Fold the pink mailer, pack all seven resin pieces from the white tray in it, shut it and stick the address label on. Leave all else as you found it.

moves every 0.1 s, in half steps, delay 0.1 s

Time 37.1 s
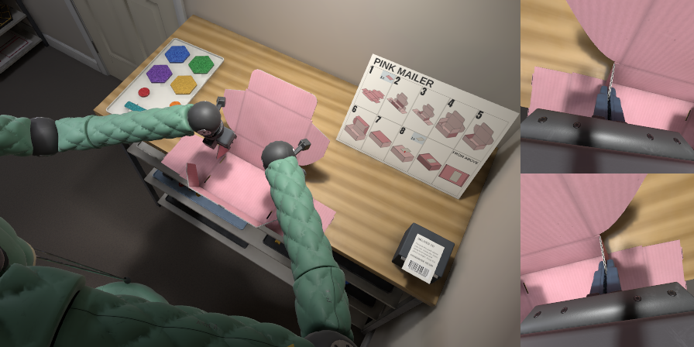C562 R520761382524595521578494438002e525672250 L471761412508595530590506457002e342733399

R496500502497506499500 L502500499499496503500
R506498499499478516500 L493498508486522494500
R514498497499458530500 L486498513475542485500
R521500497500448536500 L485500519469552482500
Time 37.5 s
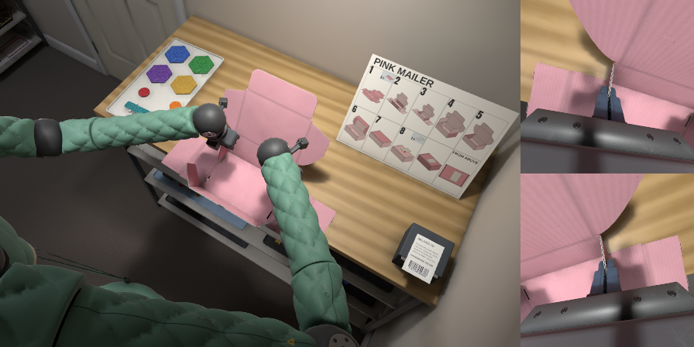C562 R521761382517596522582498443002e525672250 L471761413512596525587502451002e342733400

R523502498501446539500 L486502520466554481500
R524504499503450538500 L489504523467552478500
R521504501503456534500 L490504520471544481500
R516504501504466527500 L493504517477534485500
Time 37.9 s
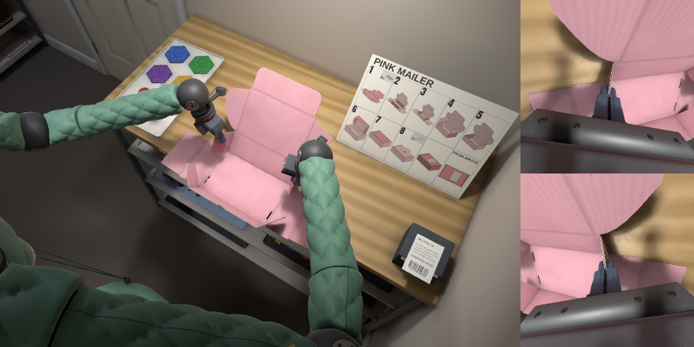C562 R526761381480595523594525478002e526668248 L469761418530595492560475424002e330733406

R510502502503478516540 L495502512486522489540
R503500501501490506540 L497500504495510494540
R500500500500498500540 L498500501499502498540
R497496499501502497540 L496496500500500500532
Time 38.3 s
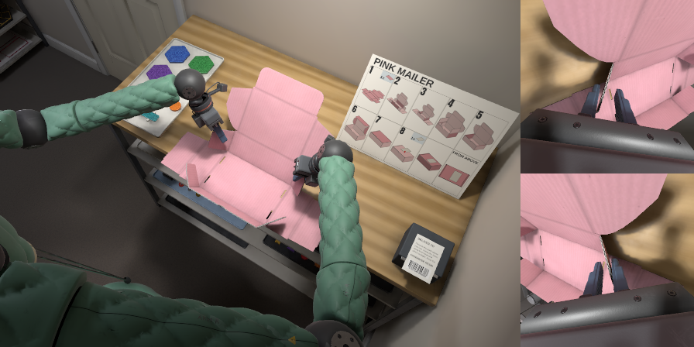C562 R528762382466592520593536492038e526671252 L468762420534592478548464420043e327733408

R496494497501500497522
hold
R499498498500500500500
hold
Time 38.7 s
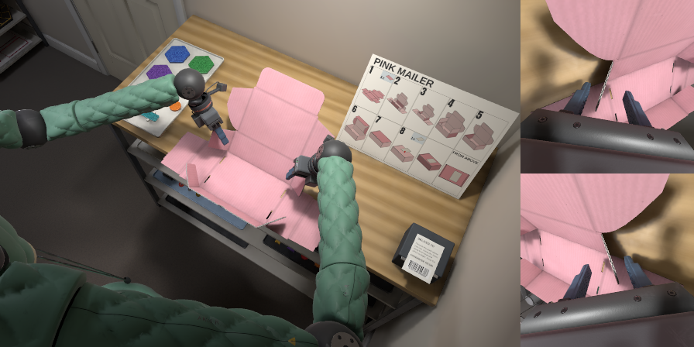C562 R528762382466592521593536493060e526671251 L468761420534592478548464420059e326733408

hold
hold
hold
R501482497 L492484502
R505468493499500498503 L487472504
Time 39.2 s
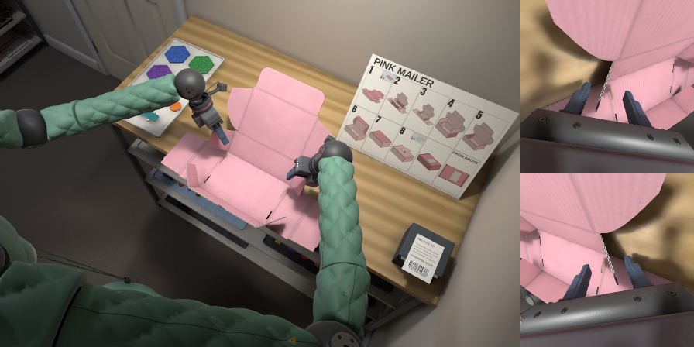C562 R528762382466592521593536492060e526671251 L468762420534592478548464420059e326733408

R513452485499500494500 L477454507504502500500
R518444478497498486497e509470491 L463444507512506497495
R517450467494496470500 L445446498524512495500
R512462456489494454491 L428458489538516490492
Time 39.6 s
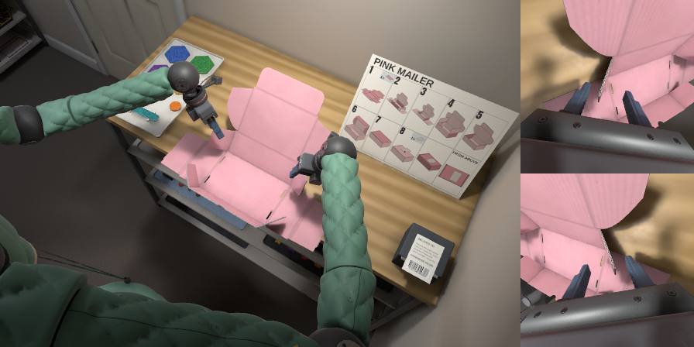C562 R531754379471594520595531493063e527665248 L464753421534592482546467418059e323732411

R508474449487492442500 L420470481550522489500
R509480445488490435497 L416484479557524490496
R510486439489492432500 L419496480561524492500
R512492434488492430496 L421506481562524494497
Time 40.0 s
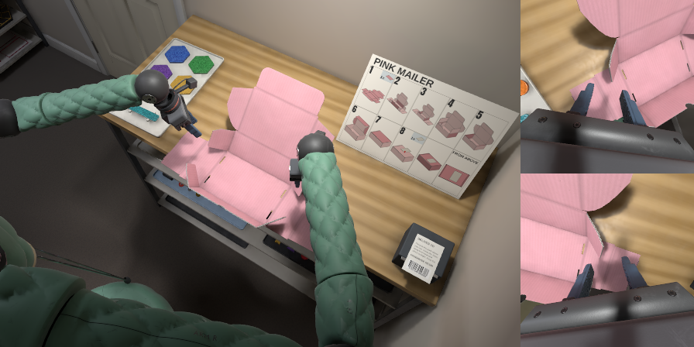C562 R534748369509599511600491497051e528658240 L448747418540591508531495405047e304730416

R516502423492494428500 L424510481563522496500e419482517
R518510418496492428495 L426512481564520498497
R517516412503490429500 L432514480564518498500
R511522408509486431495 L435520476564518500496
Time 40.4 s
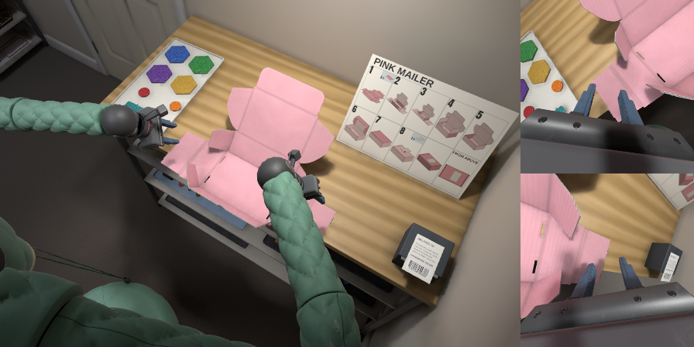C562 R538748353556583508583444504042e527656233 L432749414547578541516538409041e285727419

R496530415512478438500 L447526470563514502500
R481538425517470445497 L460530464563510502497
R468546435519462448500e485516469 L468536458563508502500e495518476
R458548447519456453497 L473538453564508504497e505520478
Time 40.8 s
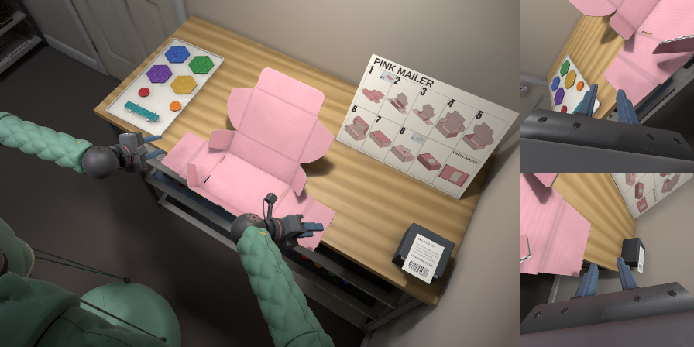C562 R537754336584549525549413506034e523658222 L421754408552553567507576435034e274728416

R455546462519452457500 L478542455564504504500e516524474
R456548468519448457500 L482548455564502504500e527528469
R463548487515452462500 L497550462557500503500e541530469
R468554507510460471500 L514556473546498504500e552530470
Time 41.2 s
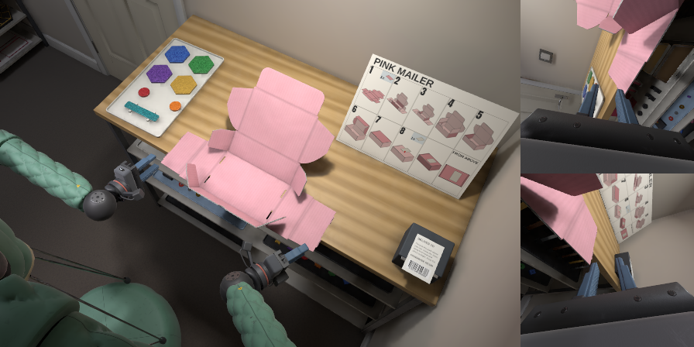C562 R529764327580515558516401504031e520662218 L416764398554519582502597476031e276733410

R477546520506474481500 L523548489528498502500e551522477
R484538521504486489503 L523538498513498500503
R491520513 L513520500504500500500
L504504498500500500495
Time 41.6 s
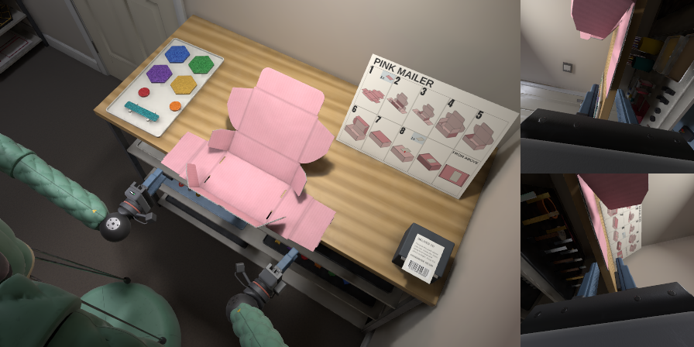C562 R525775330567500574500400500031e518672223 L421775395553500585500600500034e285738405

R497496499500500500496 L497498499
hold
R497496499 L497498499500500500505
hold
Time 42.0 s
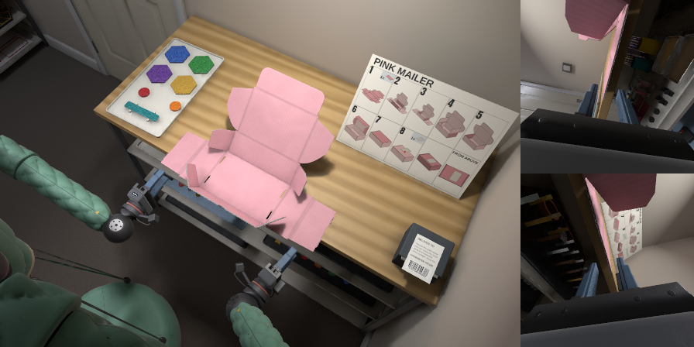C562 R524776330567500574500400500033e518673223 L421776395553500585500600500034e286738404

hold
hold
hold
R504496507 L502496508
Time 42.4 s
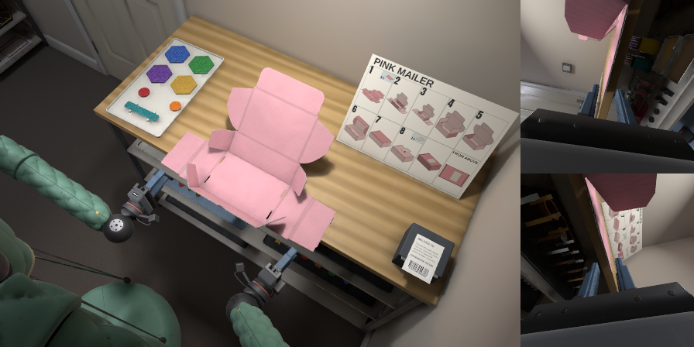C562 R524776330567500574500400500030e518673223 L422776395553500585500600500029e286738404

R512496514 L507496519
R522496527 L514498533500502500500
R528496535499502498500 L520498541
R528496535 L522496540e521488521
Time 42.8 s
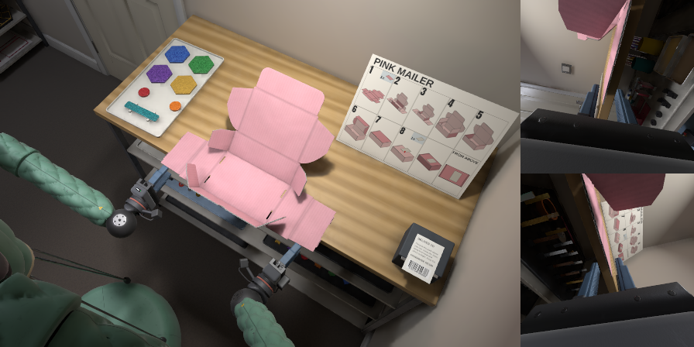C562 R528776335567500574500400500030e518674224 L424776400553500585500600500029e287738406

R523496529 L519496535
R516496519 L511496523
R507496510 L505498511
hold
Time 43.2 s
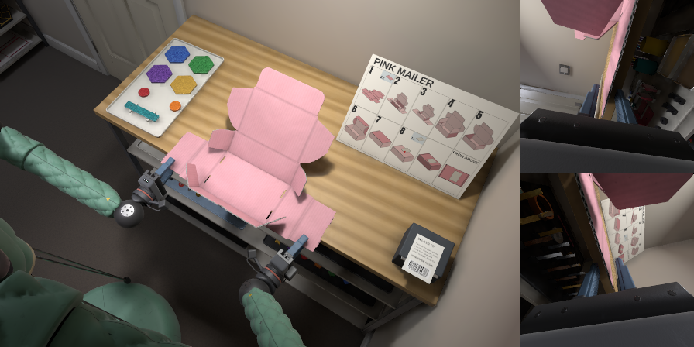C562 R533776340567500574499400500030e519675227 L428776406553500585500600500029e289736409

hold
R497496499500500500470 L496498500500500500470
hold
hold
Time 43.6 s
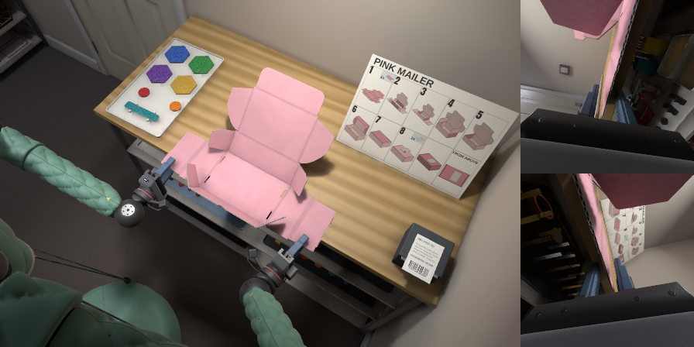C562 R533776340567500574499400500015e519675227 L428776407553500585500600500029e289736409

hold
hold
hold
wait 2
R497492499493500490500 L499492498507500510500
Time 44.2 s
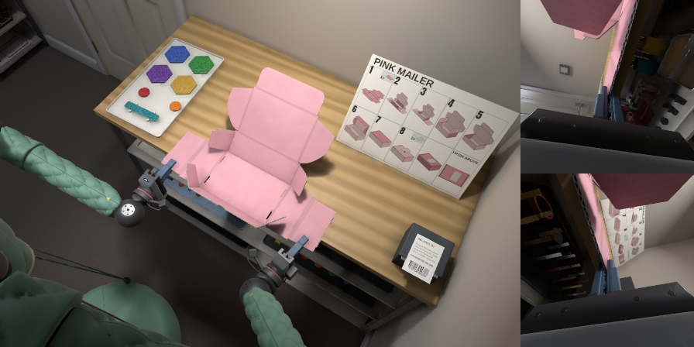C562 R533776340567500574500400500002e519675227 L428776407553500585500600500002e289736409

R496486500484500477500 L499486498516500523500
R492478502473500458500e504498513 L503478496527500542500e520484523
R489472505463500442500e505496515 L505472496537500558500e528478531
R487466509457500430500e506498513 L510468493545500569500e536476533
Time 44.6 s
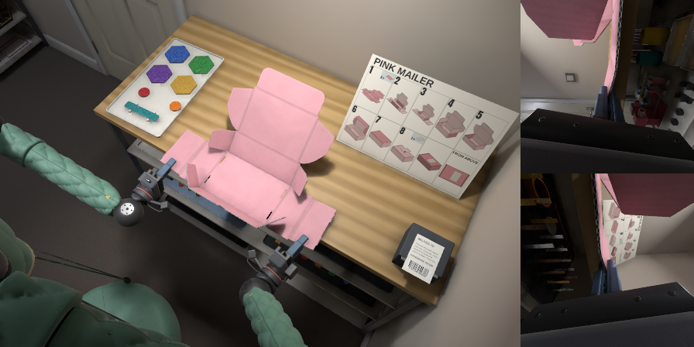C562 R533773340567496574478404514002e519674228 L428773406553500585478597514002e291734411

R482468509452500425500e505498511 L513468489548500575500e543476533
R477470511451500424500e505498511 L518470487549500576500e549476532
R474474515451500424500e503498512 L520472486548500575500e553476530
R472478516452500425500e503498512 L523478484547500573500e557476526
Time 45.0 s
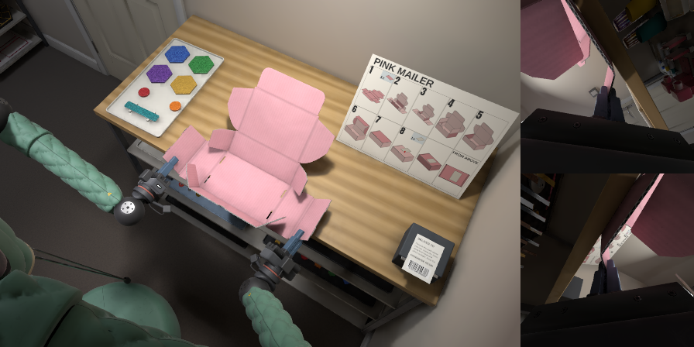C562 R530767342562486577434438542002e520673229 L431767404553500585433562542002e298729418

R470482517452500425500e503496512 L525482483548502575500e562474523
R469486518452500425500e503498512 L527486482548502575500e566474521
R467492519451500426500e505498511 L526490481548502575500e570474519
R469494518454500429500e505496511 L526492481545502569500e571474517
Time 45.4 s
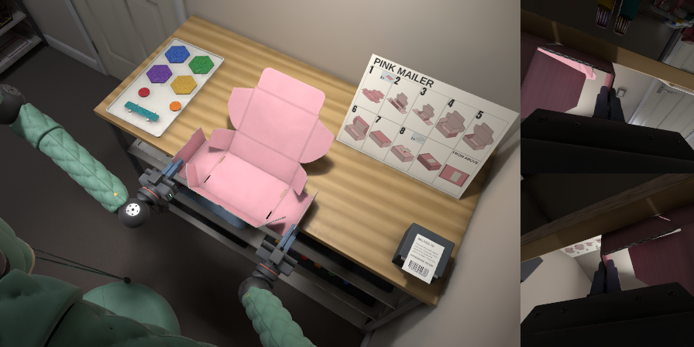C562 R525764346553482583416498554002e521672231 L437764401553501585415501553002e309723424

R472494516459500440500 L526488481542502562500e567474514
R478486513472500460500 L528472480534502550500e562474512
R481474511483500479500 L533454477526502539500e561472510
R480462510496500495500 L547440468519502529500e550490493
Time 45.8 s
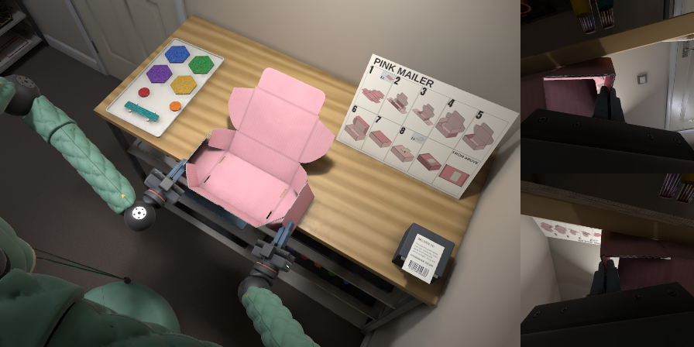C562 R521762348546483587424542548002e522670231 L442760398553500585426452546002e321718427

R478456511502500508500 L561434457516502523500e550508475
R475456512506500513500 L573448449514502520500
R472458516506502513500 L585468441511502519500e578520451
R469462519504502513500 L591496440512502521500e575532434
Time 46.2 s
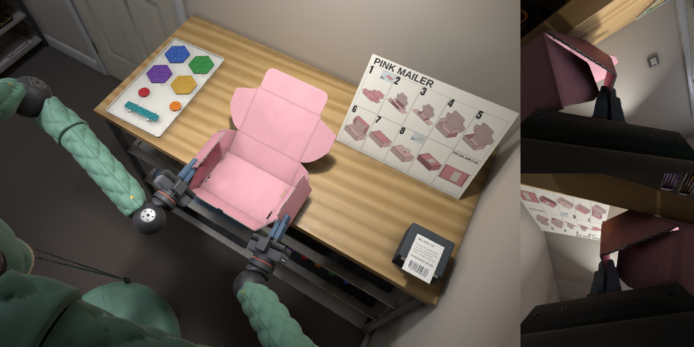C562 R517753350546482587423540549002e523666229 L455749390553499585437432538003e332717425

R469468519504500513500 L585518445511502522500e572528434
R475476517503500512500 L562528458507502514500
R479482517 L539526474502502508500
R484490517500500504500 L509510496496502497500
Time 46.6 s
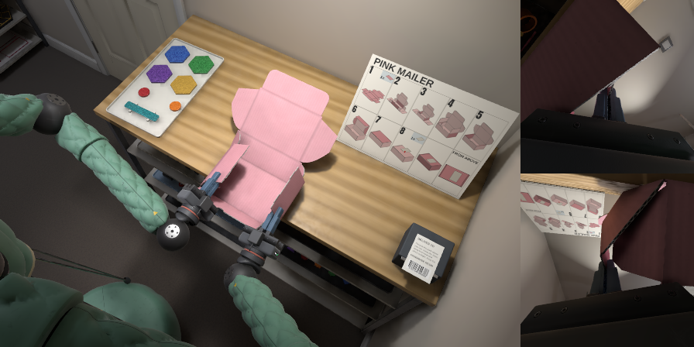C562 R513748353548482586420533551002e523665229 L471751380553499585448421532002e347721413

R486492518 L483492515490502485500
R486494527 L454480543481502469500
R487496537 L429474568472502456500
R485496543 L412478588468502449500e389500550
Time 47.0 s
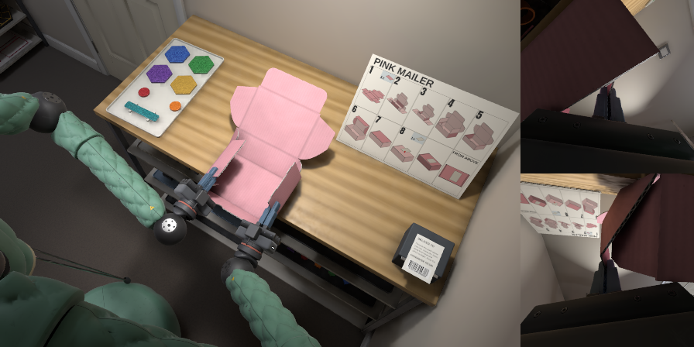C562 R510747357547483586419531550002e523666230 L466748386553500585439431538002e343721415

R481494547496502495500 L405488593467502447500e382496549
R465494560490502485500 L416500588472500456500e394494538
R445496574483500475500 L438508577480500468500
R426504585477500462500e500540578 L465506561487500482500
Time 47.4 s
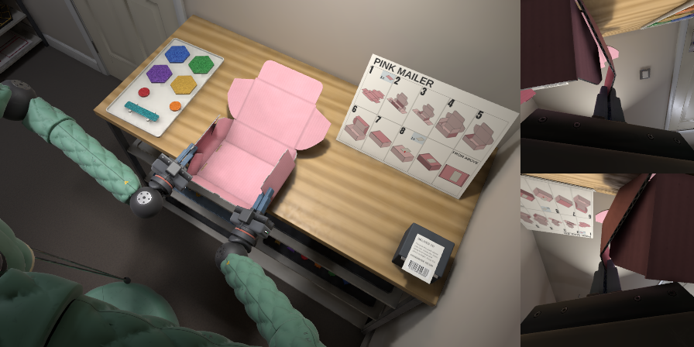C562 R505746369546484587423540549002e523670237 L449746404553499585421463549002e319721425

R412516592471500454500e497548593 L479504548
R413530587471500454500e490554594 L488502539
R426536576475500459500e487550587 L490500534
R450526549482500473500 L493498521
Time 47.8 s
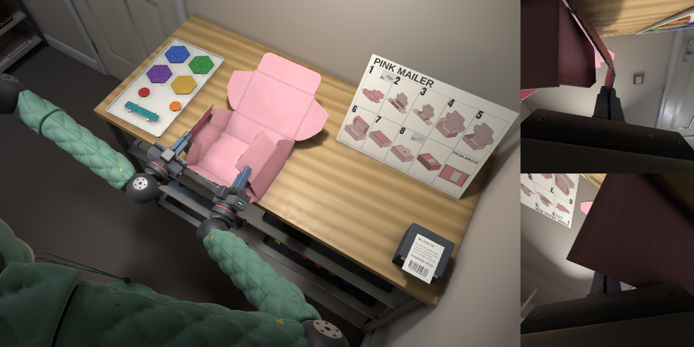C562 R487751389542488590444575536002e522681257 L445747415553499585419468550002e309718430

R472512525 L494498510
R496498506506500508500 L495502507
R518486496516500523500 L495502509
R544474485525500537500 L494502514
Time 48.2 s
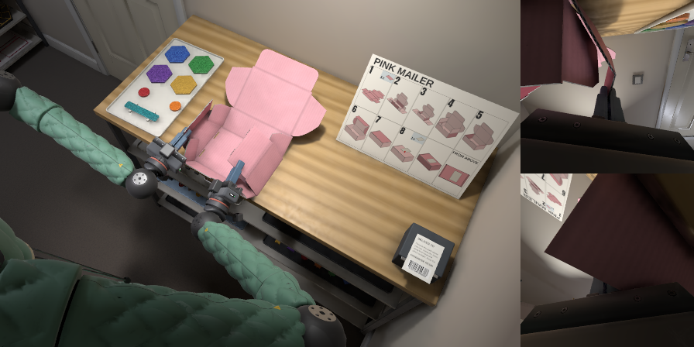C562 R485751391542489590445576535002e522682260 L444746417553499585419468550002e308717431

R562470476528500544500 L493498517
R569478468532500547500e506480466 L493496517
R563492469530502543500e502488477 L494496514
R551502477524500535500 L493498512
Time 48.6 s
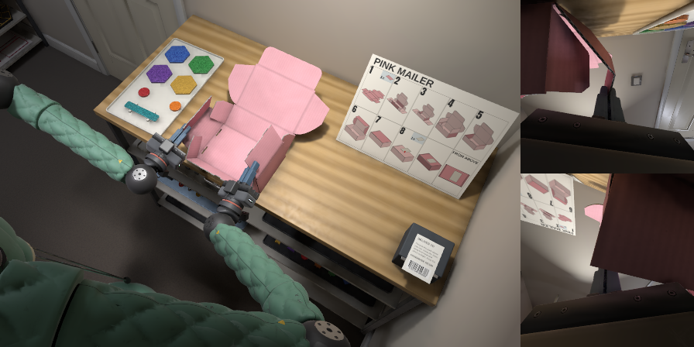C562 R498746387545485588425547547002e523678253 L443747421553499585419469550002e306716432

R533510486516500523514 L495498509500500500514
R515510495508500512512 L498500505500500500512
R504510500504500505500
hold
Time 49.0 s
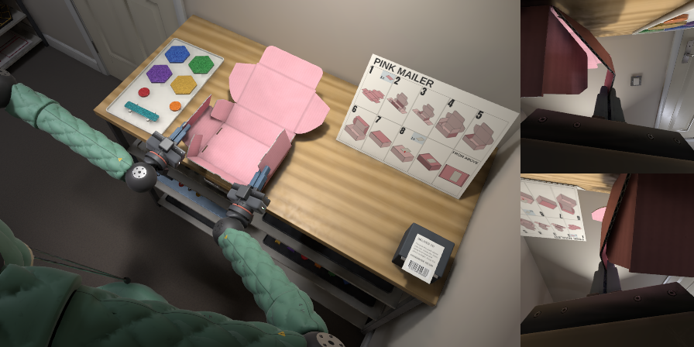C562 R504746384548484586420533550002e523676249 L443747423553499585419469550002e305715432

hold
hold
hold
hold
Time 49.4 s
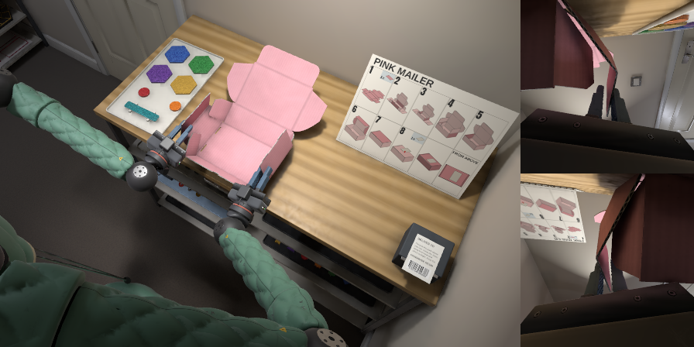C562 R504747385548484586419532550014e523677249 L443747423553500585419469550014e305715432

hold
hold
hold
hold
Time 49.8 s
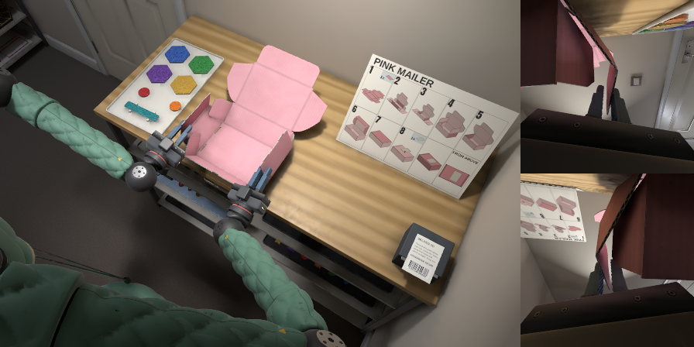C562 R504747384548483586420531550014e523677249 L443747423553499585419469550014e305715432

hold
hold
L497498499
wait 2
R491494487 L491496491
R483488475501502502503 L484492481
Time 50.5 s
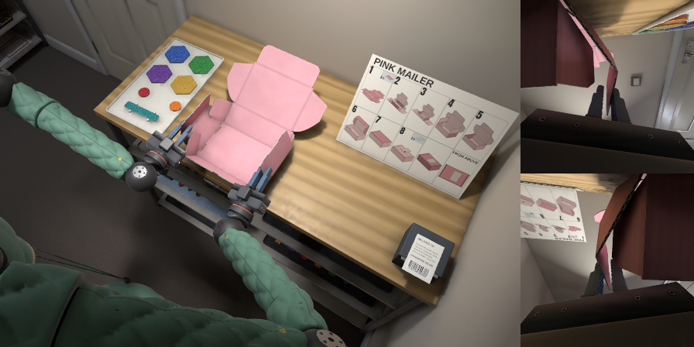C562 R504747384548483586420531550014e523677249 L443747423553499585419469550014e305715432

R473480464501506506500 L477486467
R466472459501512515510 L474484460
R472464465502522528500e500498491 L477486467e499504498
R477460476504532540508e498506505 L482490477499500498504e502502499
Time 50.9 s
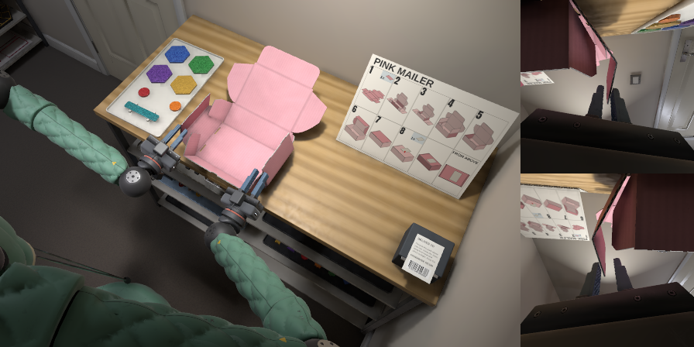C562 R500744378552486584420527554024e522676244 L439745417553500585419469550014e303716431

R484462494504540549500e497516521 L487494486493496495500e504508494
R490468507505542555508e496522533 L487496486486492489500
R497472521505544555500 L483496479476488478500
R502474530505544555507 L480498472468482471503
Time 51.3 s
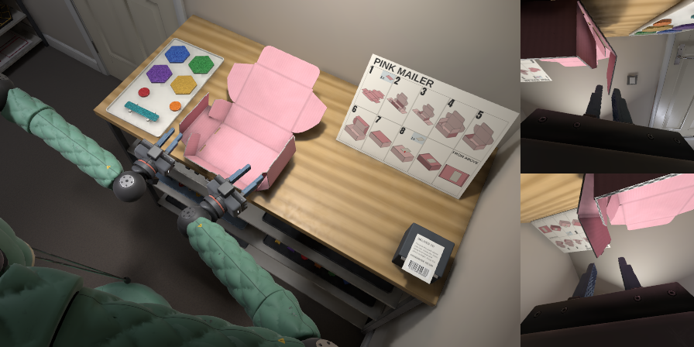C562 R497737375574506567433499574040e522678247 L436744413551502586417475550018e302718430

R504478536505544555500 L482500469463480469500
R505480538505544555508 L492504466461478466500
R505482538504544554500 L506508466461478466500
R506480539505544555508 L515514466461478466505e529548437
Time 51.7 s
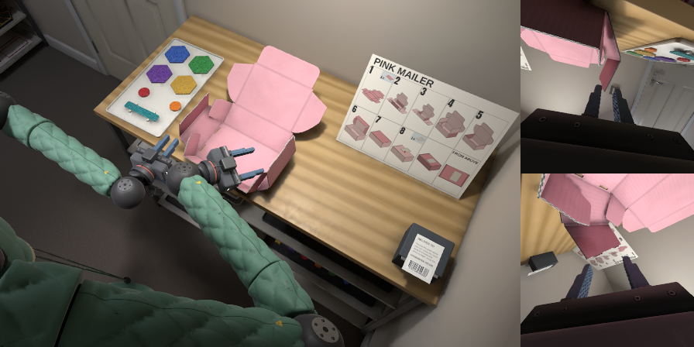C562 R498732383583541539471473592055e520686261 L434745406539517590408511538021e303731415

R506482539505542555500 L520514468462478467500
R506488539505542555507 L520516468462478467503
R508496539503544556500 L519516466461478466500
R510502538503544556508e483526548 L519514466461480466503
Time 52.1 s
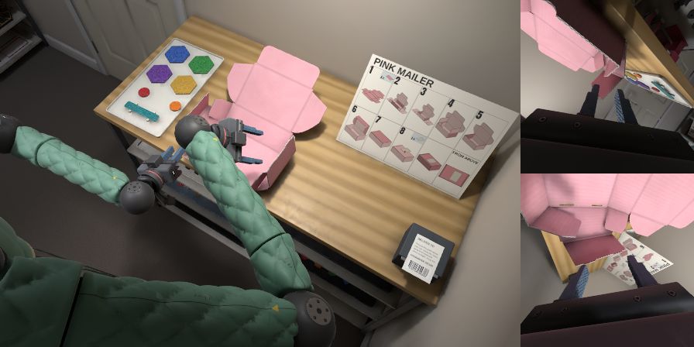C562 R500730391571568519508466594070e518690269 L438748400531533589409538518029e307738405

R510506535504542554500 L522512472461480466500
R511508537506542553507 L525514474461478466500
R512512539505542555500 L528516475461478466500
R512514539504540554505 L529514477462480467505
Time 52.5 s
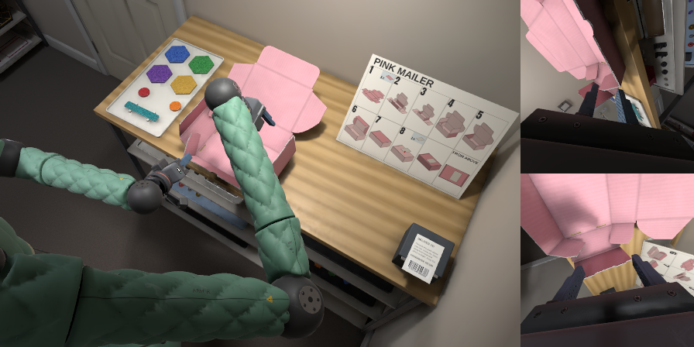C562 R503731399541591503550475583085e514696277 L443752394528551581422561489032e310747389

R516518546504538549500 L529514477459480467500e521522438
R520526550505530538500 L530512479461480466503
R525546555503520525500 L530512479464480467500
R528560553502510513500 L526512481465480470500
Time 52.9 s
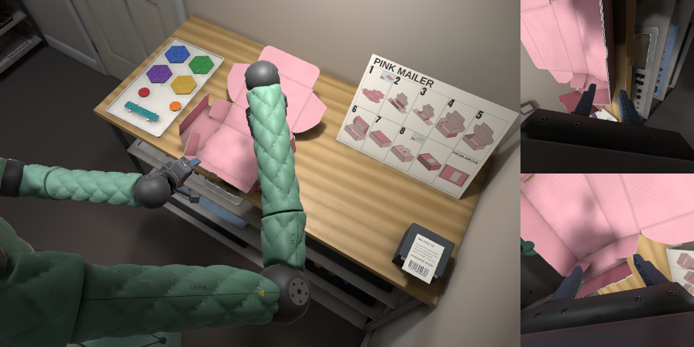C562 R507736409506600499576496565090e509702285 L450755389531566569442570459040e313752375

R524554540502504504500 L517508485473486477500
R517540525 L513504489483492484500
R507520510 L504500494492496493500
hold
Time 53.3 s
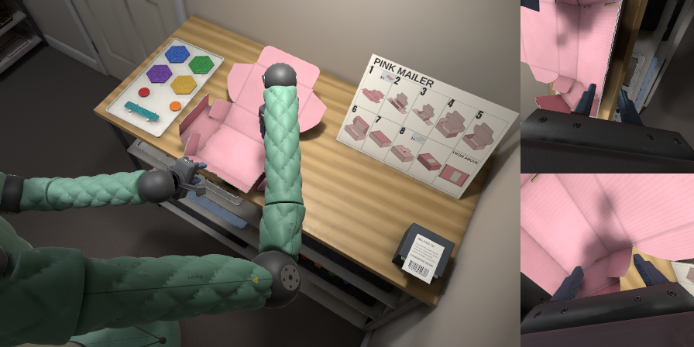C562 R513748418499600500579501561090e505706292 L455758386536573558460569439040e315755364

hold
hold
R502504499 L504498507493502504500
R508514498 L511502513486502507500
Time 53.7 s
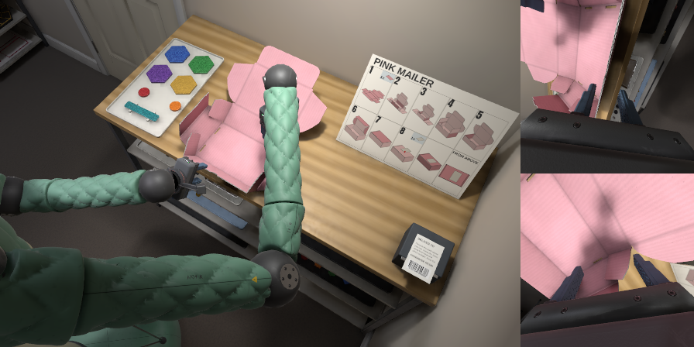C562 R513749418500600500579500561090e505706292 L455758386536573558461568438040e315755364

R513526496500502500500 L518512523481502511500
R517534494 L522522527481502511500
R516536492 L520530528487502509500
R510530493 L512532521
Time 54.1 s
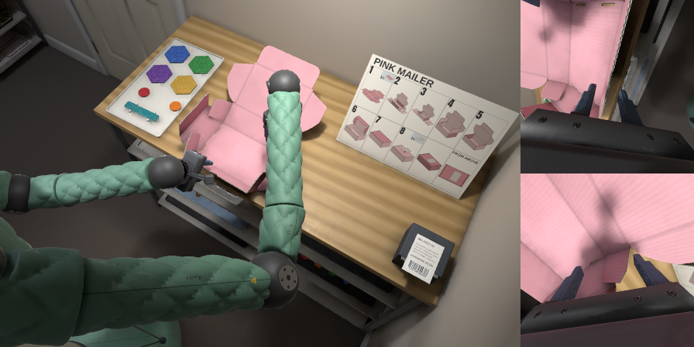C562 R516755417500600500580500560090e504707292 L459761390531582548455557431040e321754365

R505522493 L507522514498500501500
R500512496 L501510506
L499502503
R497498499 L498500501
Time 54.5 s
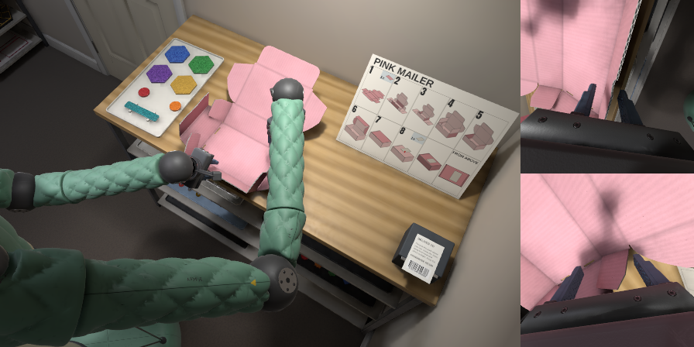C562 R518761416500600500580500560090e504708290 L461767394530584545454554430040e323753366

hold
L499496498500500500460
L497498499
hold
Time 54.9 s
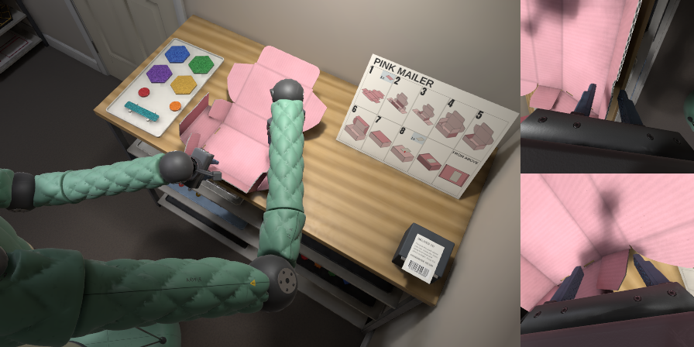C562 R518761416500600500580500560090e504708290 L462767394530584545454554430040e323753366

R497496499
hold
hold
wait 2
R496496495 L498496501495500503500
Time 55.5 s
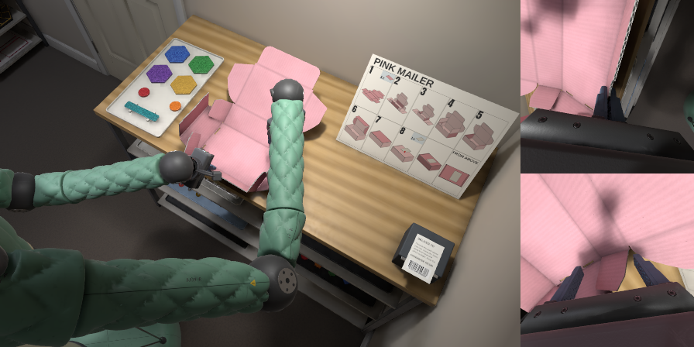C562 R518761416500600500580500560090e504708290 L462767394530584545454554430002e323753366

R492496493 L502494504487500509500
R489494487 L504492507476500514500
R487494482 L503492512468500520500
R485490478 L506492513461500526500
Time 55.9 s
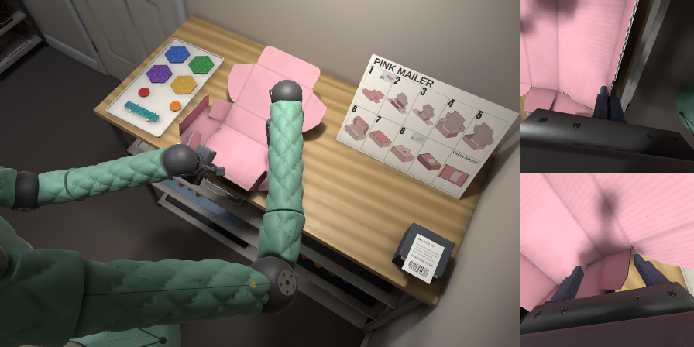C562 R517760415500600500580500560090e504708289 L462766395524590537451544425002e327752366

R483486479 L507492514460500526500
R483486479 L506494513465498524500
R481488478498496501500 L506496513471498519500
R480488477498490501500 L502496508481498511500
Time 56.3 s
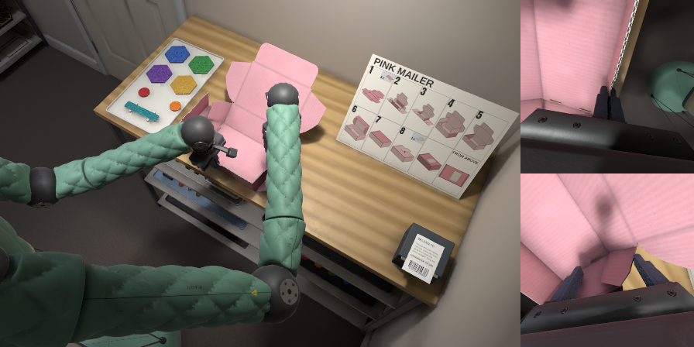C562 R515758411501600500580499560091e505708284 L464765397507599510445512417002e341748368

R479488475498486501500 L500496504490498507500
R480490472498482501500
R481494471500478500500 L498496501500500500500
R481496471500476500500
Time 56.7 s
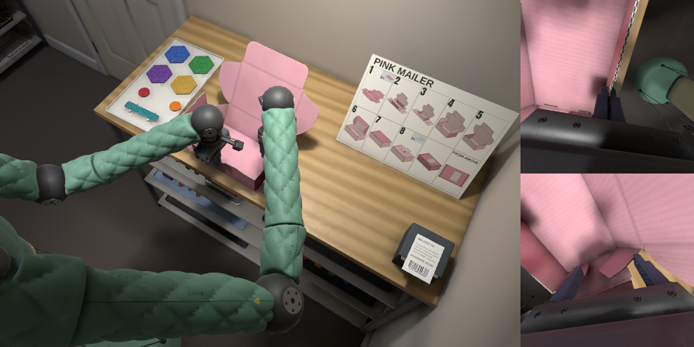C562 R511756406501600500573499568091e506707279 L465765399500600500445500416002e346746368

R481498471499476503500
R481500471499478503500 L497498499
R481502471498480501500
R481502474498486501500
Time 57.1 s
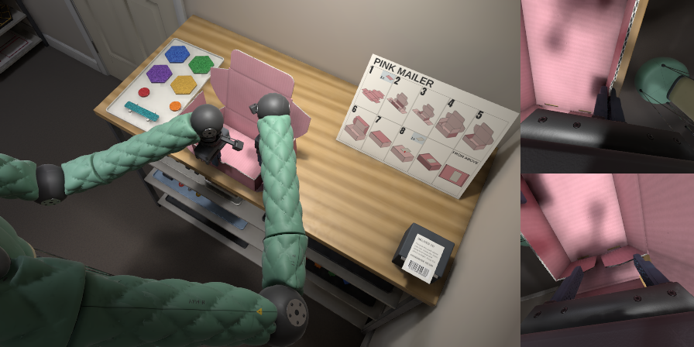C562 R508756400501600500561499579091e508705273 L465765399500600500445500417002e346746368

R481502476498492501500
R485502483
R488500490 L497496499500498500527
R492500493
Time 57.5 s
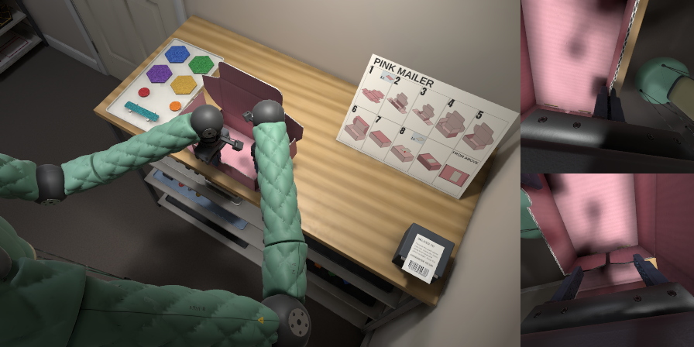C562 R505757395501600500555500584090e509705269 L465765399500600500445501417002e346746368

R496500495500500500500
hold
hold
hold
